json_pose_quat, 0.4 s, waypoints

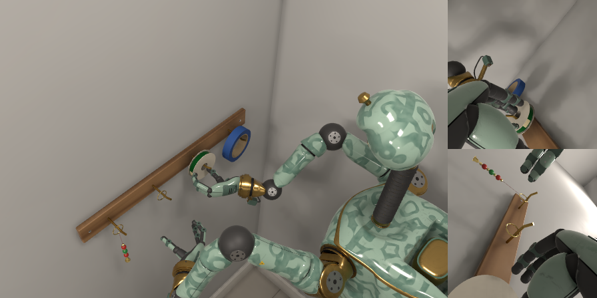R 504 167 1181, 100 5 -8, -3 97 24, 42, tips 11 -4 104, 17 51 104, 1 51 103. L 435 303 1132, 98 -19 -4, 20 96 17, 79, tips 12 7 104, 18 -86 105, 3 -86 106. Camera -83 674 2167, 46 -48 -75, -72 -70 0
{"right": {"position": [0.504, 0.167, 1.181], "rotation": [0.672, 0.072, 0.731, 0.099], "gripper": 0.042, "thumb": [0.011, -0.004, 0.104], "index": [0.017, 0.051, 0.104], "middle": [0.001, 0.051, 0.103]}, "left": {"position": [0.435, 0.303, 1.132], "rotation": [0.691, 0.132, 0.710, -0.008], "gripper": 0.079, "thumb": [0.012, 0.007, 0.104], "index": [0.018, -0.086, 0.105], "middle": [0.003, -0.086, 0.106]}}

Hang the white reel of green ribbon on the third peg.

{"right": {"position": [0.430, 0.168, 1.181], "rotation": [0.672, 0.070, 0.731, 0.098], "gripper": 0.043, "thumb": [0.010, -0.005, 0.104], "index": [0.017, 0.051, 0.105], "middle": [0.002, 0.051, 0.104]}, "left": {"position": [0.433, 0.304, 1.132], "rotation": [0.691, 0.131, 0.711, -0.008], "gripper": 0.080, "thumb": [0.013, 0.007, 0.105], "index": [0.017, -0.086, 0.106]}}
